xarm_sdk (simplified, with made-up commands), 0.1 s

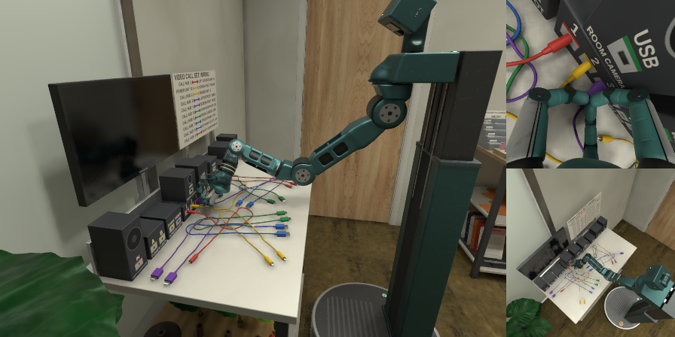R 709 92 30, 62 3 -78, 35 -90 25, 5, tips 0 -12 136, 7 4 134, -10 6 136. Base. Camera 296 1013 535, 21 -91 -35, -98 -22 -1
arm.set_servo_cartesian([708.7, 91.6, 30.1, 162.5, -34.9, 31.6])
arm.set_gripper_position(28)
arm.move_thumb(0.0, -12.2, 135.6)
arm.move_index(7.3, 4.2, 133.5)
arm.move_middle(-10.0, 5.8, 135.6)
base.move(0.0, 0.0, 0.0)

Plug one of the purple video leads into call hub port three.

arm.set_servo_cartesian([709.0, 91.4, 31.6, 162.5, -34.9, 31.6])
arm.set_gripper_position(132)
arm.move_thumb(0.0, -20.5, 136.8)
arm.move_index(15.9, 9.8, 136.5)
arm.move_middle(-17.4, 9.6, 136.4)
base.move(0.1, 0.0, 0.0)
